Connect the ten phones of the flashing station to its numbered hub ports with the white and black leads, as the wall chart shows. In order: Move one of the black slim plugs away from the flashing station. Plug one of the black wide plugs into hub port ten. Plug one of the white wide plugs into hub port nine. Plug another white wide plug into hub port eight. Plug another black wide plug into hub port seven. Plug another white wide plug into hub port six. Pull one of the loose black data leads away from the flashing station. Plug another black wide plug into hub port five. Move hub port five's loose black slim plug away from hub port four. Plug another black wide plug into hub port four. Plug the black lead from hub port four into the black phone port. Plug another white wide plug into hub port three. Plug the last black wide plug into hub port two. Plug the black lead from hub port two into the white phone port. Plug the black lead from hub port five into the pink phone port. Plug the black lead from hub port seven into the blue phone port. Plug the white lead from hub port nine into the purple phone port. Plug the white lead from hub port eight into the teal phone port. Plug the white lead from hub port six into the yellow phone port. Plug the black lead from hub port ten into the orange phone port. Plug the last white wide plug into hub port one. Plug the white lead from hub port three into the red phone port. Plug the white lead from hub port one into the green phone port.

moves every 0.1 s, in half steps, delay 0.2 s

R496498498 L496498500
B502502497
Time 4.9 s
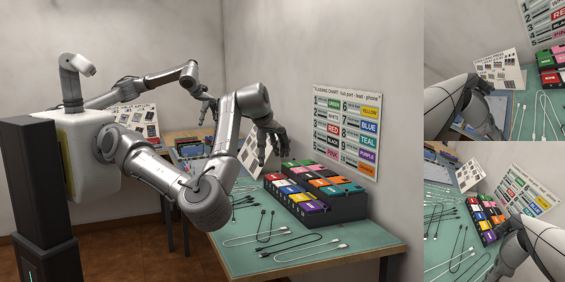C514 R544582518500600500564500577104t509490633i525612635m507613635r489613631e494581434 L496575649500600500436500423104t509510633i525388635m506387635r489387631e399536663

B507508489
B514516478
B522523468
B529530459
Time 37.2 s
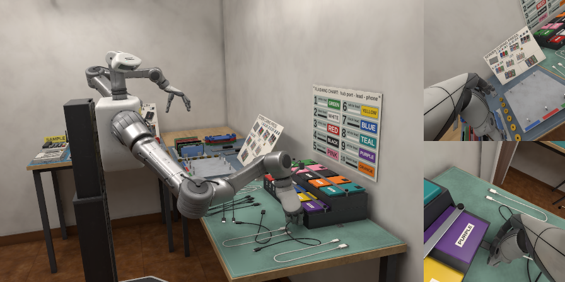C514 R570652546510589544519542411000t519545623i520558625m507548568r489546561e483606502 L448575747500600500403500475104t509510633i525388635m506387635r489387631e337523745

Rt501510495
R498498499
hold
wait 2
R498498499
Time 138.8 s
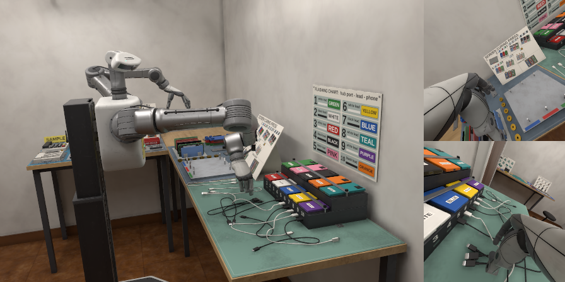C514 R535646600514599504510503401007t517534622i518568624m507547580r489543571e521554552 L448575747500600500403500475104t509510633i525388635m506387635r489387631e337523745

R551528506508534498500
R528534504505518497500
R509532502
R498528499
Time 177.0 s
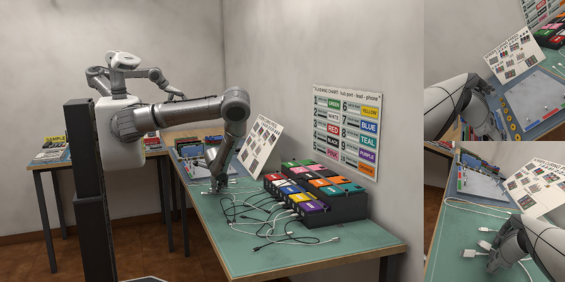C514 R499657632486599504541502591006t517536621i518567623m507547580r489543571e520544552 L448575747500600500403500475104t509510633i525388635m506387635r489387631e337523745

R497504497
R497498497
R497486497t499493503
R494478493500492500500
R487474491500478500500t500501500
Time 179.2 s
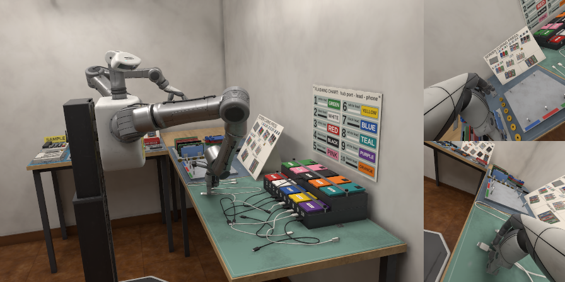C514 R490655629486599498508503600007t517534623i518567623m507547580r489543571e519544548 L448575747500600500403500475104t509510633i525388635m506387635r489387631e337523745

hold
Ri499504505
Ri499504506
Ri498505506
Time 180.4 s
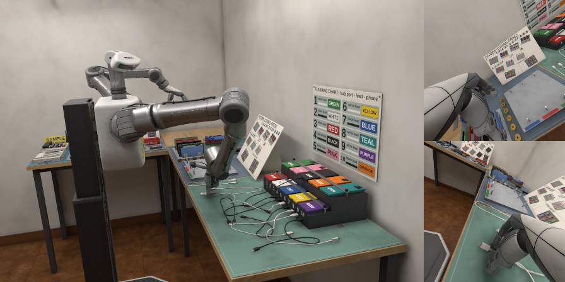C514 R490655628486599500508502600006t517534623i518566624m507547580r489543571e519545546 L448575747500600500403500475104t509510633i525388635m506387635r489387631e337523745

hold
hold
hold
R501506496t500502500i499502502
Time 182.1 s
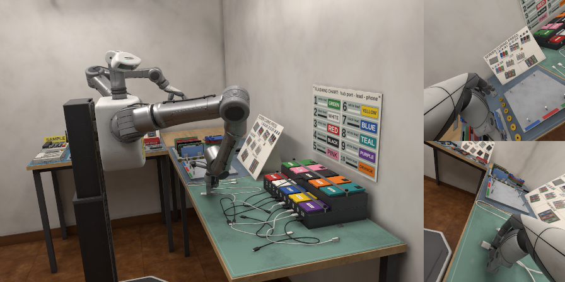C514 R489655628485599497508504600004t517536622i519565624m507547580r489543571e519543548 L448575747500600500403500475104t509510633i525388635m506387635r489387631e337523745

R488522501e505524511
R493518497e504518501
Re503516503
Rt500503500i500499501m500500499r500500499
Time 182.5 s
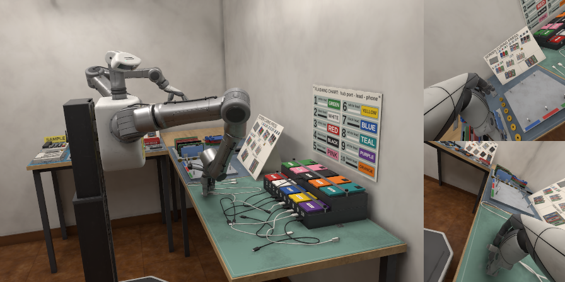C514 R485658629486599498506503600008t517533621i519567622m507547580r489543571e520545552 L448575747500600500403500475104t509510633i525388635m506387635r489387631e337523745

Rt500506500i500497500m500500496r500500497
Rt500507500i500495500
R497514495t500506500i500497500m500500496r500500497
Rt500504501i500498501m500500497r500500497
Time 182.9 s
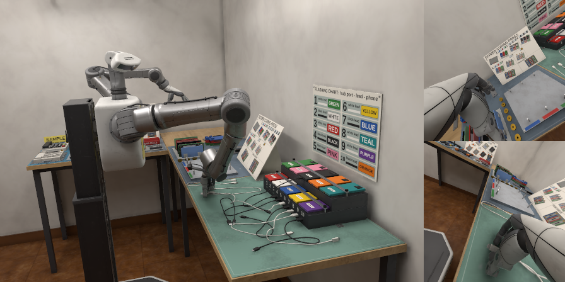C514 R485658629486599498506503600006t517534620i519565621m507547579r489543570e520546552 L448575747500600500403500475104t509510633i525388635m506387635r489387631e337523745

Rt500502501i500500502m500500497r500500497
Rt500503501i500499501m500500497r500500497
Rt500504501i500499501m500500497r500501497
Rt500504501i500499501m500500497r500501497
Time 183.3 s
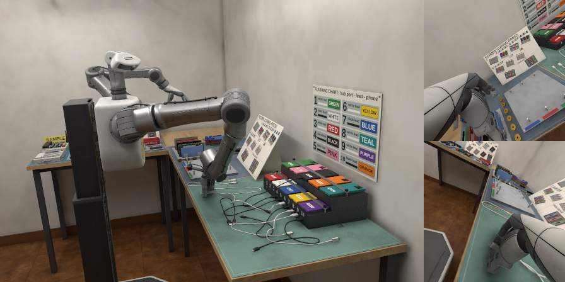C514 R485658629486599498506503600001t518537619i519562620m507547575r489543567e520546552 L448575747500600500403500475104t509510633i525388635m506387635r489387631e337523745

Rt500504501i500499501m500500497r500501497
Rt500503501i500499501m500500497
R499512496500498500500t500503501m500501498r500501498
R499506494500494500500
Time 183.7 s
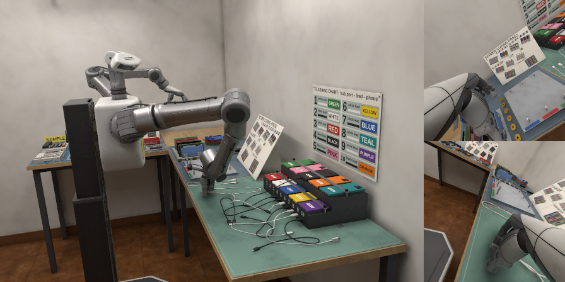C514 R485658629486599498506503600000t518538619i520561620m507547571r489544563e520546552 L448575747500600500403500475104t509510633i525388635m506387635r489387631e337523745

R500502492500490500500
R503502487500480500500t500503500i500498500m500501499r500502499
R506502480500472500500
R505502478500470500500t499503500i500496500
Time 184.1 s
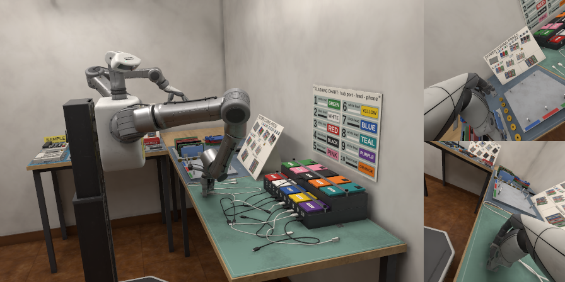C514 R485658628486599497502503600000t518540620i520561621m507548569r489545561e520546551 L448575748500600500403500475104t509510633i525388635m506387635r489387631e337523745

R505502478500470500500
R505502478500468502500
R505502478499468502500t500504499i501496499
R506502480500470500500
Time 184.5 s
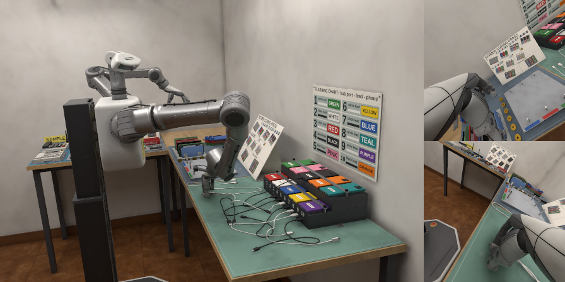C514 R486658625487599494480503598000t518541621i519560621m507549568r489547560e519548546 L448575747500600500403500475104t509510633i525388635m506387635r489387631e337523745

R506502480500470500500
R508502480500468500500
R510502481500468500500
R512502483498470500500
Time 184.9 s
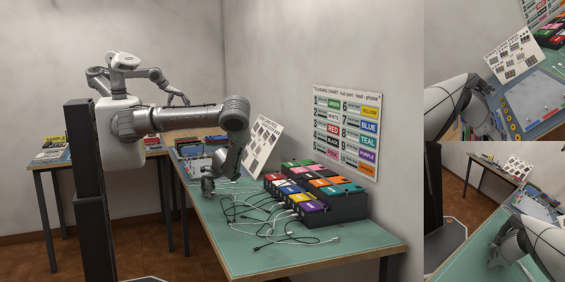C514 R487658621488599492461503592000t518541621i520560621m507549568r489547560e518551541 L448575747500600500403500475104t509510633i525388635m506387635r489387631e337523745

R515502484498470500500
R515502484500468502500
R513502485500468502500
R515500484500468500500
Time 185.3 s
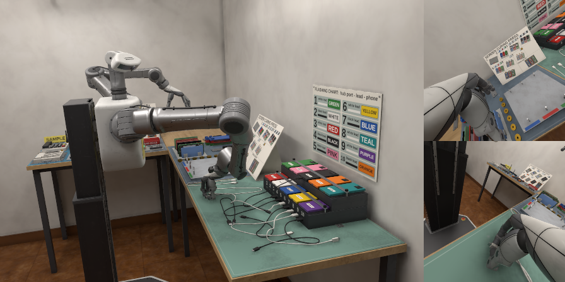C514 R489658618490599489441504580000t518541621i520560621m507549568r489547560e518552541 L448575747500600500403500475104t509510633i525388635m506387635r489387631e337523745

R513502485500472500500
R507506488500482500500
R503510493
hold
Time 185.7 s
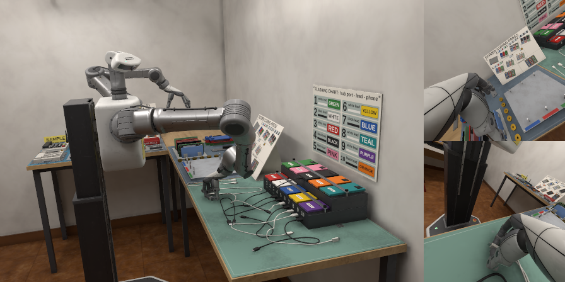C514 R493658615493599487422502563000t518541621i520560621m507549568r489547560e519554543 L448575747500600500403500475104t509510633i525388635m506387635r489387631e337523745

hold
hold
R500500498
hold
hold
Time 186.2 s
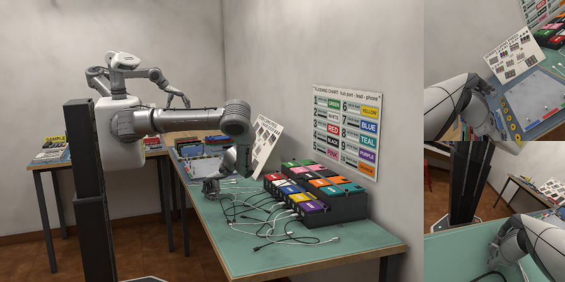C514 R493658615493599487420503560000t518541620i520560621m507549568r489547560e519554544 L448575747500600500403500475104t509510633i525388635m506387635r489387631e337523745

hold
R498498499
hold
Rt500504499i501495498
hold
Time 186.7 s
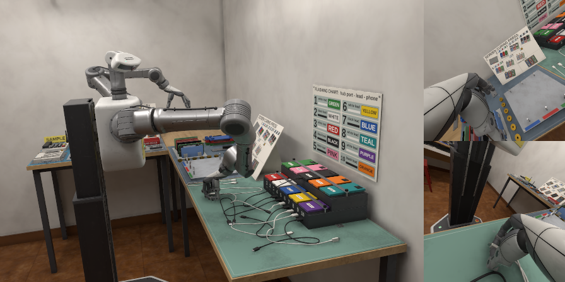C514 R493658615493599487420503560000t518541621i520560622m507549568r489547560e519554544 L448575747500600500403500475104t509510633i525388635m506387635r489387631e337523745

Rt500503499i500496499
R500500498t500501500i500499500
Rt500499500i500501500
hold
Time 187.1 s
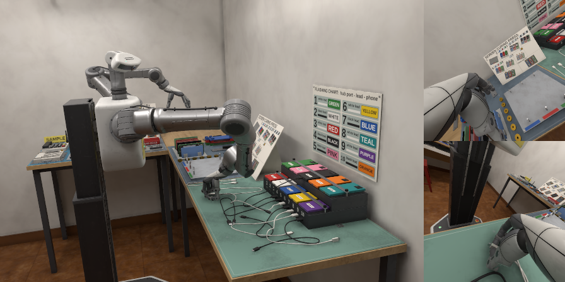C514 R493658615493599487420503560000t518541621i520560622m507549568r489547560e519554544 L448575747500600500403500475104t509510633i525388635m506387635r489387631e337523745

Rt500499500i500502500
Rt500499500
Rt500498500i500503500
Rt499497500i499502500
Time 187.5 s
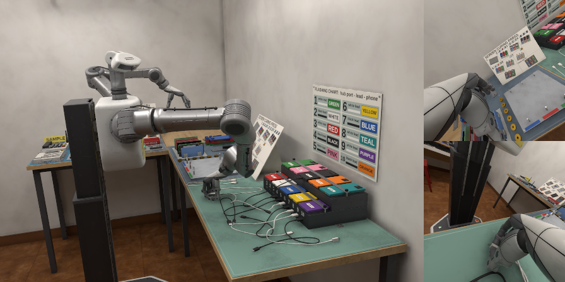C514 R493658615493599487420503560000t518540621i520561622m507549568r489547560e519554544 L448575747500600500403500475104t509510633i525388635m506387635r489387631e337523745

Ri499502500
hold
hold
R499496496
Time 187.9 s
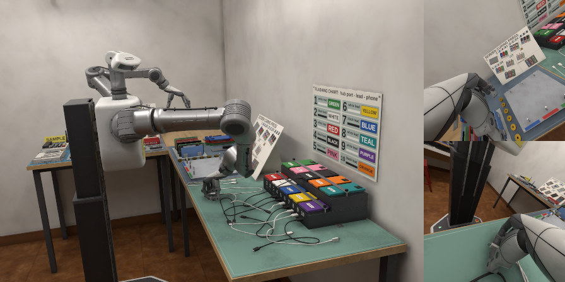C514 R493658615493599487420503560003t518537621i519563621m507549568r489547560e519554544 L448575747500600500403500475104t509510633i525388635m506387635r489387631e337523745

R499486494
R499456496
R500424498500502500500t500501500
R500402502500508500500t500500501i500501501m500499505r500498504
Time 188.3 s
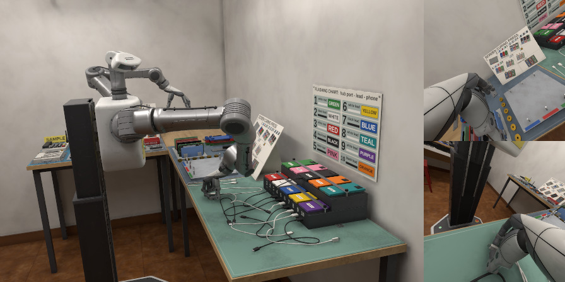C514 R493656614493599487420503560004t517537621i519564622m507549568r489547560e519553543 L448575747500600500403500475104t509510633i525388635m506387635r489387631e337523745

R503400505498522500500t500499501i500502502m500498508r500499505
R511434514498554500500t500498501m500498508r500499506
R519474520500582500500i499502501m500500506r500499506
R522494522502596500500m500500505r500499505
